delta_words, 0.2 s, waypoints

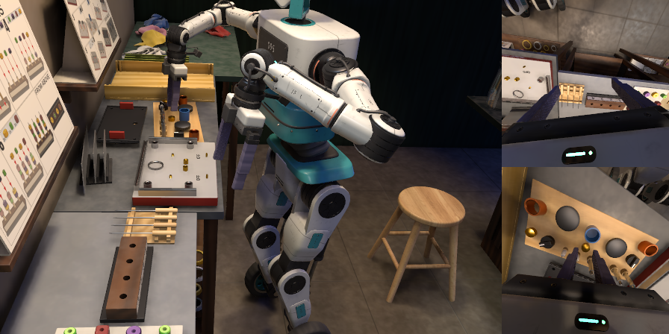R -241 739 1663, -9 100 -4, 43 0 -90, 35. L -15 593 991, -20 98 -8, 37 0 -93, 128. Base. Camera 806, 3 51 86, 100 -7 0

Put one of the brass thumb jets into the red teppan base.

R down 15 near 1 L right 0 B500500500
